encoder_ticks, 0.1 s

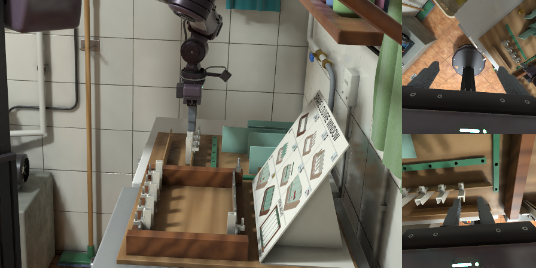R joints 55 75 -82 117 -70 -19 173, 347 -316 135, 0 0 -100, -70 -71 0, 30. L joints 135 12 -115 88 -78 44 161, 483 36 478, 0 0 -100, 0 -100 0, 110. Torso joints 915. Base. Camera -783 -1547 669, 65 69 -32, 73 -68 4
2679,2897,1115,3375,1247,1829,4015,30,3586,2181,738,3053,1161,2552,3884,110,915,0,0,2048

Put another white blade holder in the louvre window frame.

2535,2860,1281,3359,1202,1794,4012,30,3587,2181,739,3054,1161,2552,3885,110,915,0,0,2048
